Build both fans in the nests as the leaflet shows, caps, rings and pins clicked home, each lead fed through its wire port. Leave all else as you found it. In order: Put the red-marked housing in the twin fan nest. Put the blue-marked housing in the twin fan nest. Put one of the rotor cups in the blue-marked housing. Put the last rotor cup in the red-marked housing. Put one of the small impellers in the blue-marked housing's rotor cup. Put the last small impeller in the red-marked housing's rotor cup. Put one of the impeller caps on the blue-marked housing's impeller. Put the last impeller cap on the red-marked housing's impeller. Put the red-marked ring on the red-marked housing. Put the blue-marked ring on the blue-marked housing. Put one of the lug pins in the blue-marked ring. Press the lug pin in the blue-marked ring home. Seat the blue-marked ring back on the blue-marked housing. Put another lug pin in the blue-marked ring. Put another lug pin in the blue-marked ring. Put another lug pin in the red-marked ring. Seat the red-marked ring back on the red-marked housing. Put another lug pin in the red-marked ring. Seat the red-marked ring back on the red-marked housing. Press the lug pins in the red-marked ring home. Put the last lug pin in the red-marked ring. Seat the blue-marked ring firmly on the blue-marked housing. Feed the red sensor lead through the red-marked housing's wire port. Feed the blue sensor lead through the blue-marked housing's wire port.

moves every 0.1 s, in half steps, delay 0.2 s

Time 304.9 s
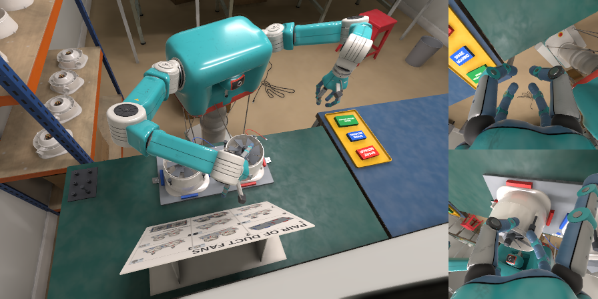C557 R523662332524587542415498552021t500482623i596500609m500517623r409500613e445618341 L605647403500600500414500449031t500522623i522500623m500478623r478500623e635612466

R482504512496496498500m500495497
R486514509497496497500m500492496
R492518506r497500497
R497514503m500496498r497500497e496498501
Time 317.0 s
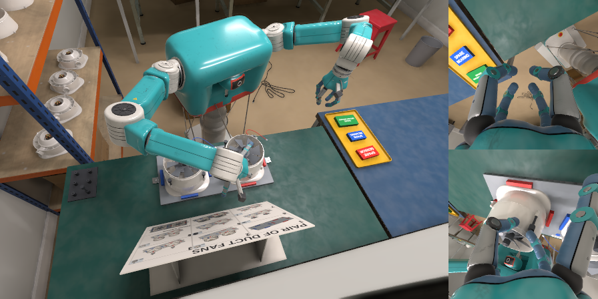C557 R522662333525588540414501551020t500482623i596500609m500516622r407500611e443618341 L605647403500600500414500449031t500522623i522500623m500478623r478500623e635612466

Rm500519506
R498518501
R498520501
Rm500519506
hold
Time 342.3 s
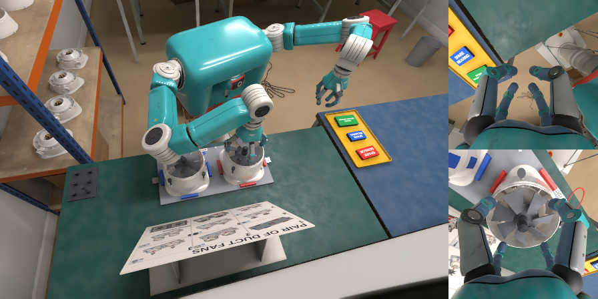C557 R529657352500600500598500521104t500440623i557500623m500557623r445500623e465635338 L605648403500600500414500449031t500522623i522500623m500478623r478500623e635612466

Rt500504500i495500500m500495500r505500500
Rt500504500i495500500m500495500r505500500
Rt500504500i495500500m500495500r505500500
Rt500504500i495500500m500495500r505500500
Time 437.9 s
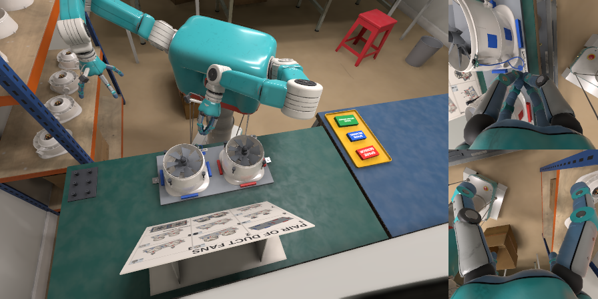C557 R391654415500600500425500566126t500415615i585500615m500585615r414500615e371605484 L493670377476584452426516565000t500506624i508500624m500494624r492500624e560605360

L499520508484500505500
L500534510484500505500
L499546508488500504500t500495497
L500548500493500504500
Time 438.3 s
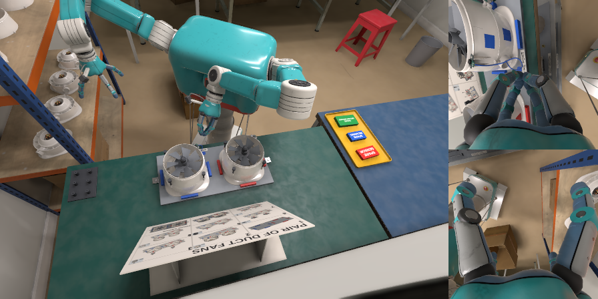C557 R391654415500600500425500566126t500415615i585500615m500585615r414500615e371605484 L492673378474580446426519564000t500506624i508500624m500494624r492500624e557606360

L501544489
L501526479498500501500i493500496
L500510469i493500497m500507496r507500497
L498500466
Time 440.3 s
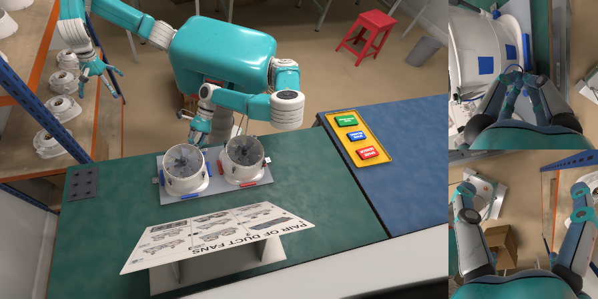C557 R391654415500600500425500566126t500415615i585500615m500585615r414500615e371605484 L484682367472577442425520563000t500505624i507500624m500494624r493500624e552614357

L528462537510498497500
L522450521515498493500e532462510
L514452511514500491500
L508462504511502494500t500491495i487500493m500512493r513500493
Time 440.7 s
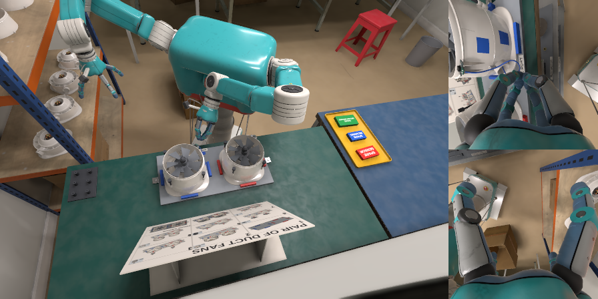C557 R391654415500600500425500566126t500415615i585500615m500585615r414500615e371605484 L490676376474580446425518564000t500505624i507500624m500494624r493500624e553610359

L504478499507500496500t500495497i492500496m500507496r508500496
Li493500496r507500496
hold
hold
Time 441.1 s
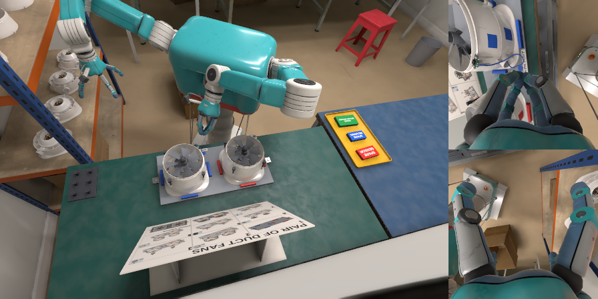C557 R391654415500600500425500566126t500415615i585500615m500585615r414500615e371605484 L492670376477585452426517565000t500505624i508500624m500494624r492500624e559605360

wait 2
Lt500495497
hold
Li493500496
Lr507500496
L501494502t500495497m500507496
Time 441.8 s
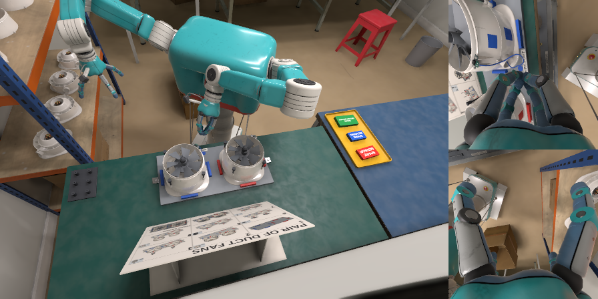C557 R391654415500600500425500566126t500415615i585500615m500585615r414500615e371605484 L492670377477585452426517565000t500506624i508500624m500494624r492500624e559605360

L511484504506500498500t500504499i502500499m500498499r498500499
L524472504512500496500t500521501i519500501m500481501r481500501
L541458506518500490500t500531500i529500500m500470500r471500500
L553444508524500488500i527500500m500472500r473500500
L560434510528500487500i517500499m500482499r483500499
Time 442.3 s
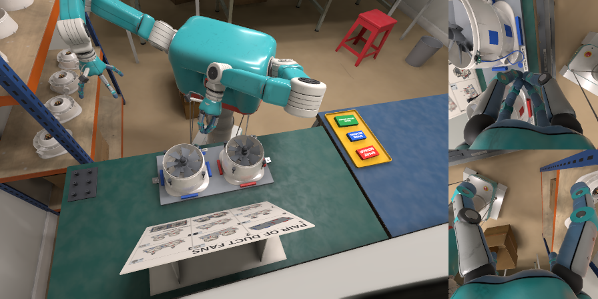C557 R391654415500600500425500566126t500415615i585500615m500585615r414500615e371605484 L495667377479587456426515566007t500511624i512500624m500490624r488500624e563604360

L566432511531502485500t500505499
L569432511531502485500e572488519
L567434512531500485500i501500500r499500500e563488521
L561442512527500486500
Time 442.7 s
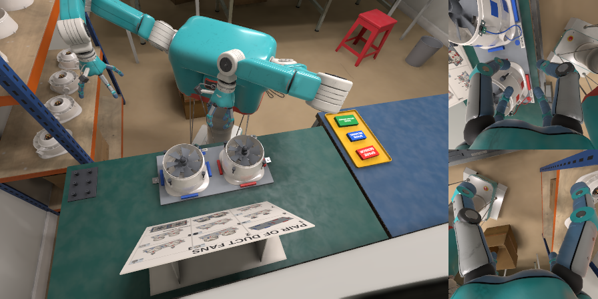C557 R391654415500600500425500566126t500415615i585500615m500585615r414500615e371605484 L508654379488596475428509569059t500537623i537500624m500464624r463500624e580601362

L550456508522500489500t500499500i499500500r501500500
L536476507516500492500
L524492504511500494500
hold
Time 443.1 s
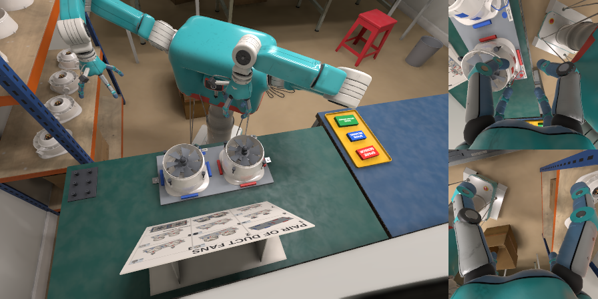C557 R391654415500600500425500566126t500415615i585500615m500585615r414500615e371605484 L521643382497600495428501570061t500537623i538500624m500463623r462500624e592599366

L503498500
hold
hold
hold
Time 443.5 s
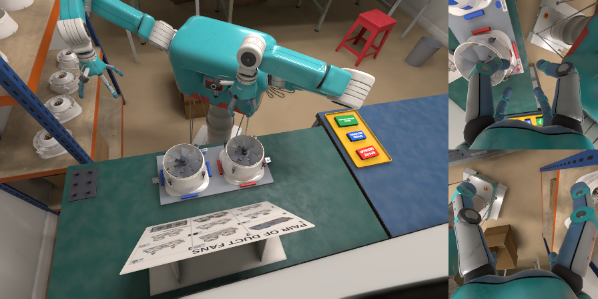C557 R391654415500600500425500566126t500415615i585500615m500585615r414500615e371605484 L524642382500600500428500570060t500537623i537500624m500463623r463500624e594600366

hold
hold
hold
hold
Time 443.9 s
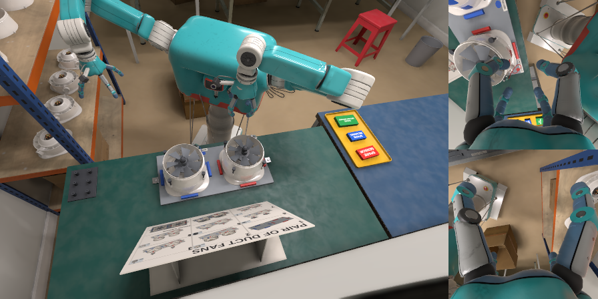C557 R391654415500600500425500566126t500415615i585500615m500585615r414500615e371605484 L524642382500600500428500570060t500537623i537500624m500463623r463500624e594600366

hold
hold
hold
hold
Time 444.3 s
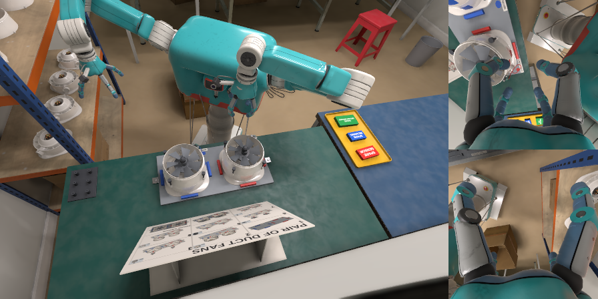C557 R391654415500600500425500566126t500415615i585500615m500585615r414500615e371605484 L524642382500600500428500570060t500537623i537500624m500463623r463500624e594600366

done
